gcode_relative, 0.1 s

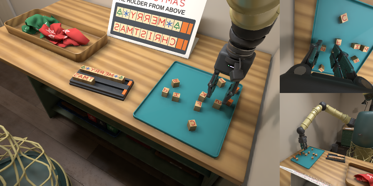R 830 -382 91, -2 0 -100, -41 91 1, 35. Base. Camera 395 -594 523, 38 57 -73, 84 -54 1

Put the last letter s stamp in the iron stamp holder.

G91 G1 X1.8 Y-1.1 Z-4.3
